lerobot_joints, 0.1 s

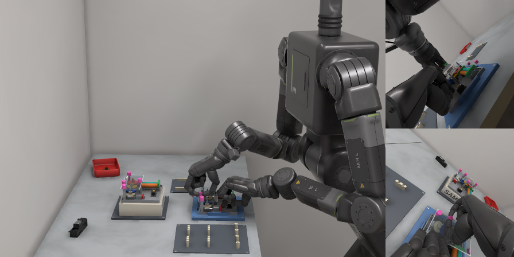R joints -2 13 -41 123 -24 -87 49, 335 -88 48, 7 -1 -100, 98 -18 7, 2, tips 19 35 106, 18 57 109, 7 45 63, -10 43 56, -22 42 51. L joints -10 20 -59 113 -54 -34 52, 266 -62 29, 52 -25 -82, -64 53 -56, 0, tips 21 -44 80, 18 -47 124, 6 -44 74, -10 -40 66, -22 -39 59. Torso joints 358. Base. Camera 614 1689 762, -14 -95 -27, -99 14 0
{"right_j1.pos": -2.1, "right_j2.pos": 12.8, "right_j3.pos": -40.5, "right_j4.pos": 123.4, "right_j5.pos": -23.6, "right_j6.pos": -87.0, "right_j7.pos": 49.2, "right_grip.pos": 2, "right_thumb_x.pos": 18.5, "right_thumb_y.pos": 34.7, "right_thumb_z.pos": 106.5, "right_index_x.pos": 18.5, "right_index_y.pos": 57.4, "right_index_z.pos": 108.7, "right_middle_x.pos": 6.6, "right_middle_y.pos": 45.1, "right_middle_z.pos": 62.7, "right_ring_x.pos": -10.4, "right_ring_y.pos": 43.2, "right_ring_z.pos": 56.0, "right_little_x.pos": -21.8, "right_little_y.pos": 41.6, "right_little_z.pos": 51.0, "left_j1.pos": -10.4, "left_j2.pos": 20.1, "left_j3.pos": -59.3, "left_j4.pos": 113.3, "left_j5.pos": -53.6, "left_j6.pos": -33.8, "left_j7.pos": 51.7, "left_grip.pos": 0, "left_thumb_x.pos": 21.0, "left_thumb_y.pos": -44.0, "left_thumb_z.pos": 80.4, "left_index_x.pos": 17.6, "left_index_y.pos": -47.4, "left_index_z.pos": 124.5, "left_middle_x.pos": 5.8, "left_middle_y.pos": -43.8, "left_middle_z.pos": 74.1, "left_ring_x.pos": -10.0, "left_ring_y.pos": -40.0, "left_ring_z.pos": 65.7, "left_little_x.pos": -22.2, "left_little_y.pos": -38.5, "left_little_z.pos": 59.4, "t1.pos": 357.6, "forward.pos": 0.0, "left.pos": 0.0, "turn_left.pos": 0.0}

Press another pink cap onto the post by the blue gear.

{"right_j1.pos": -2.5, "right_j2.pos": 13.0, "right_j3.pos": -40.5, "right_j4.pos": 122.9, "right_j5.pos": -23.8, "right_j6.pos": -86.2, "right_j7.pos": 49.6, "right_grip.pos": 0, "right_thumb_x.pos": 19.5, "right_thumb_y.pos": 54.7, "right_thumb_z.pos": 94.5, "right_index_x.pos": 23.5, "right_index_y.pos": 36.9, "right_index_z.pos": 92.7, "right_middle_x.pos": 6.6, "right_middle_y.pos": 45.1, "right_middle_z.pos": 61.7, "right_ring_x.pos": -9.9, "right_ring_y.pos": 42.9, "right_ring_z.pos": 55.6, "right_little_x.pos": -21.8, "right_little_y.pos": 42.6, "right_little_z.pos": 50.0, "left_j1.pos": -10.4, "left_j2.pos": 20.1, "left_j3.pos": -59.3, "left_j4.pos": 113.2, "left_j5.pos": -53.5, "left_j6.pos": -33.8, "left_j7.pos": 51.7, "left_grip.pos": 0, "left_thumb_x.pos": 21.2, "left_thumb_y.pos": -44.3, "left_thumb_z.pos": 79.7, "left_index_x.pos": 16.8, "left_index_y.pos": -47.6, "left_index_z.pos": 124.2, "left_middle_x.pos": 5.8, "left_middle_y.pos": -43.8, "left_middle_z.pos": 74.0, "left_ring_x.pos": -10.1, "left_ring_y.pos": -40.1, "left_ring_z.pos": 65.8, "left_little_x.pos": -22.1, "left_little_y.pos": -38.5, "left_little_z.pos": 59.4, "t1.pos": 357.6, "forward.pos": 0.0, "left.pos": 0.0, "turn_left.pos": 0.0}
